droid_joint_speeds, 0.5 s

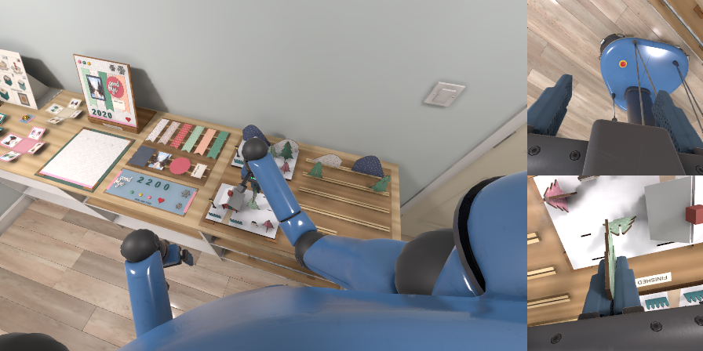R joints -17 16 95 0 -112 50, 505 -82 171, 0 0 -100, 54 84 0, 7. L joints 4 -20 132 0 -112 -4, 299 232 156, 0 -1 -100, 0 -100 1, 94. Torso joints 786. Base. Camera 98 -15 898, 53 -12 -84, -22 -98 0

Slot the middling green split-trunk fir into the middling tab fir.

[-0.04, 0.02, -0.04, 0.01, 0.02, -0.03, 1.00, 0.00, 0.00, 0.00, 0.00, 0.00, 0.00, 0.00, 0.000, 0.000, 0.000, 0.000]
